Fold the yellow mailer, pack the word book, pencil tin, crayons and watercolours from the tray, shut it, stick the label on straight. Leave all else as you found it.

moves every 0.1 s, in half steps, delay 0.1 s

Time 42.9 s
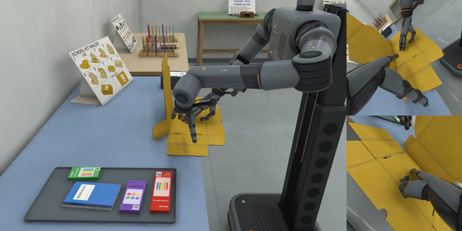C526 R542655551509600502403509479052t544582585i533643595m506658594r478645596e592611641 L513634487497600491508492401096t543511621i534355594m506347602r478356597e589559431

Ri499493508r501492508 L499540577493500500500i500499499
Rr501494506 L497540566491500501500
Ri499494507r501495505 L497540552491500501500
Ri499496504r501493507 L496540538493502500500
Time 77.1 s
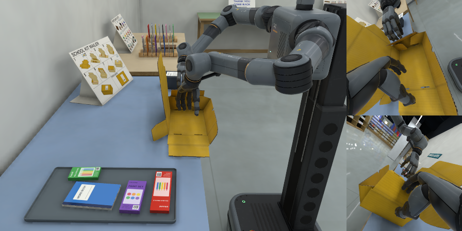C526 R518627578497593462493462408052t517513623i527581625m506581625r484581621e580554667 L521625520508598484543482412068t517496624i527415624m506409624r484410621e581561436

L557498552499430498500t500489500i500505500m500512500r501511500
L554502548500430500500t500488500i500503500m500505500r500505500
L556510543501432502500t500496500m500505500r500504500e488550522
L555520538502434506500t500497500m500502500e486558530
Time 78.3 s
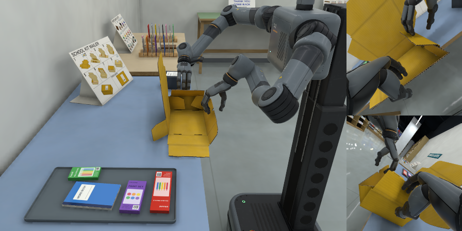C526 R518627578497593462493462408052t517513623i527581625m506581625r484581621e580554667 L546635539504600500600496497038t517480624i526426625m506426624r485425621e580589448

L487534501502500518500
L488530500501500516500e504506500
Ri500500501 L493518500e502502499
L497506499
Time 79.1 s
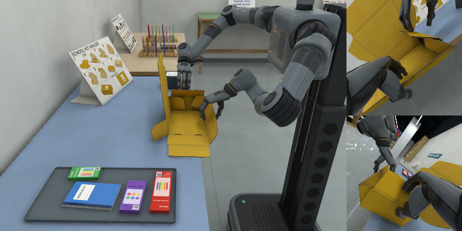C526 R518627578497593462493462408052t517513623i527581625m506581625r484581621e580554667 L542643539488599500599512497039t517481624i526425625m506425625r485425621e582592449

Lm500505500r500505500
Lt500496500i500505500m500505500r500505500
Lt500496500i500505500m500505500r500505500
Li500505500m500505500r500505500
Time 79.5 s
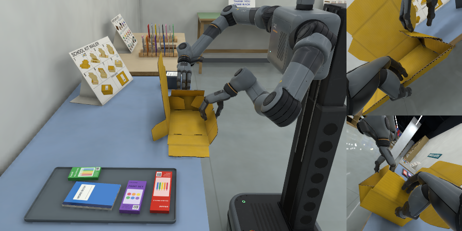C526 R518627578497593462493462408052t517513623i527581625m506581625r484581621e580554667 L542643539489599500599511497028t517476624i526431625m506431625r485432621e582592448

Lt500496500i500505500m500505500r500505500
Lt500496500i500505500m500505500r500505500
Lt500496500i500505500m500505500r500505500
Lt499496500i500505500m500505500r500505500
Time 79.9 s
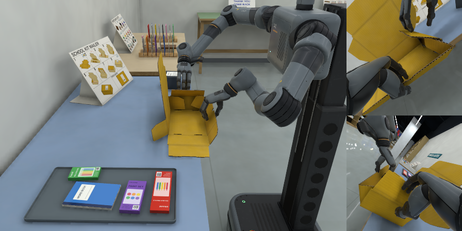C526 R518627578497593462493462408052t517513623i527581625m506581625r484581621e580554667 L542643539489599500599511497017t517471624i525437625m506438625r486438621e582592448

Lt499496500i500505500m500505500r500505500
Lt500495500i500505500m500505500r501506500
Lt500495500i500505500m500505500r501506500
Lt501500500i499505500m500505500r500505500
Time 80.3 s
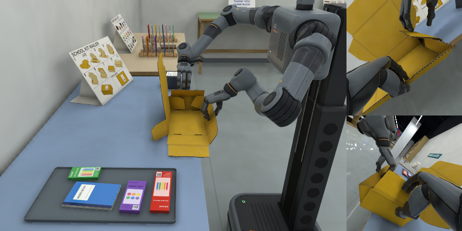C526 R518627578497593462493462408052t517513623i527581625m506581625r484581621e580554667 L542643539489599500599511497006t517466624i524443625m506444625r487445621e582592448

Lt500498499i500501499m500501499r500504500
Lt501487496i500506497m500503498
Lt502476491i499510495m500505497
Lt503473488i499513494m500507496r500506497
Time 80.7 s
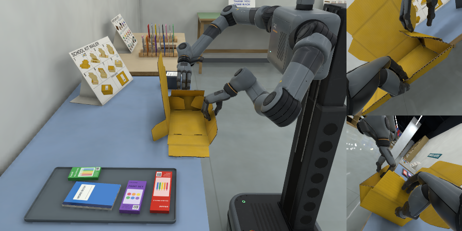C526 R518627578497593462493462408052t517513623i527581625m506581625r484581621e580554667 L542643539488599500599512497000t517463623i524446624m506446624r487448622e582592448

Lt503476489i499513494r501507497
Lt504476489i499514494m500508496
Ri500500499
Lm500507497
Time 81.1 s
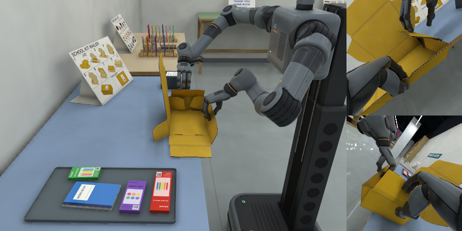C526 R518627578497593462493462408052t517513623i527581625m506581625r484581621e580554667 L542643539488599500599512496000t517461622i524447624m506447624r487449622e582592448

L500502500500500500500
L497502499
Ri500501501 L497500499501500497500
L494500499500500493500
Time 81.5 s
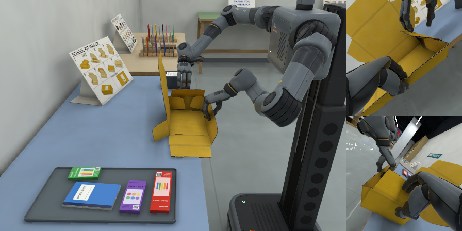C526 R518627578497593462493462408052t517513623i527580624m506581625r484581621e580554667 L541643540488599500599512496000t517462623i524447624m506447624r487449621e582591448

L490500499500498488500
L488500500499498484500
L484498501500500481500
L481498500500500478500
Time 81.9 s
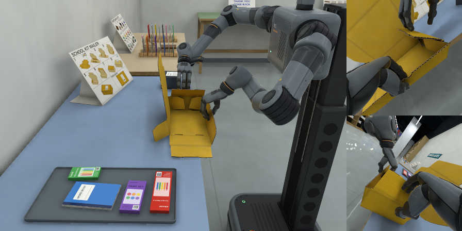C526 R518627578497593462493462408052t517513623i527581625m506581625r484581621e580554667 L540643540498600500600502496000t517462623i524447624m506447624r487449621e580590449

L481498500499500479500
L482498502499500479500
L482496502500500481500e479484508
L489496502501500487500
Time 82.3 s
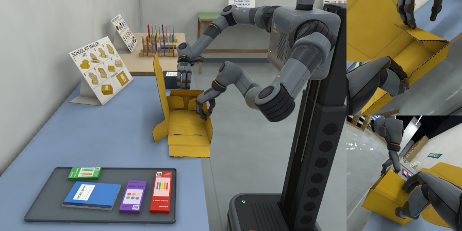C526 R518627578497593462493462408051t517513623i527580625m506581625r484581621e580554667 L537642539514599499599486496000t517462623i524447624m506447624r487449621e577588450

L496498500
Lr501507497
Ri500502500
R500502496502500503500
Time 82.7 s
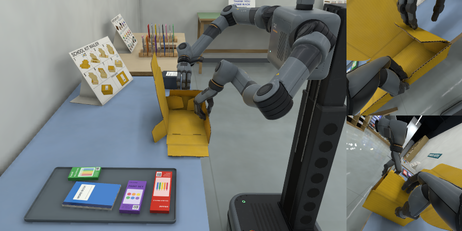C526 R518627578497593462493462408051t517513623i527580625m506581625r484581621e580554667 L536642540517599500598483496000t517462623i524447624m506447624r487449621e576586450

R491512486506498517500
R481520477514498529500
R477526475524500530500i500502500
R477528475533502526500
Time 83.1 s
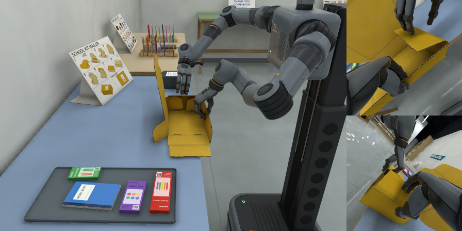C526 R515630575484594469499468405052t517513623i527581625m506581625r484581621e579555667 L536642540517599500599483496000t517462623i524447624m506448624r487450621e576586450

R482530479541502519500
R485530484547500515500
R487530494550500511500i500499500
R488532503547502510500
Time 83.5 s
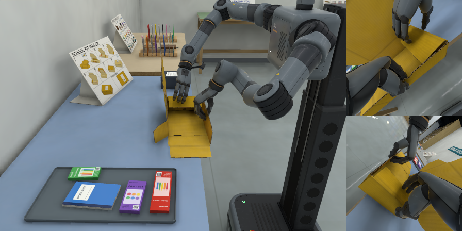C526 R511636571470596499502499400053t517513623i527583625m506581625r484581621e568545658 L536642540517599500598483496000t517462623i524447624m506447624r487450621e576587450

R489532516536502508500
R492530524527500504500i500497501
R497520518515500502500
hold
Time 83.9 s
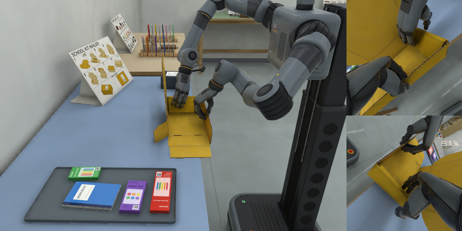C526 R509642575466591521501523403053t517513623i527583625m506581625r484581621e558530641 L536642540517599500598483496000t517462623i524447624m506447624r487450621e576587450

Ri500497500
R500502500i500497500
Rt500503500i500500499m500497499r500497500
R500506500t500505500i500501499m500495499r500495500
R501512497497500499500i500502500m500495500 Lr501507496
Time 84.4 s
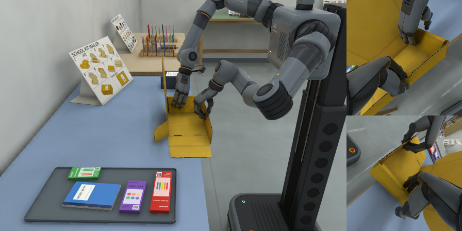C526 R509643576466591522500524403050t517514623i527582625m506579624r484580621e557529639 L536642540517599500598483496000t517462623i524447624m506448624r487450621e576587450

R501514497496500500500t500504500m500501500r500495500
R500512500496500500500t500504500r500495500
Rm500501500r500495500
R502504499t500503500m500500501r500495500
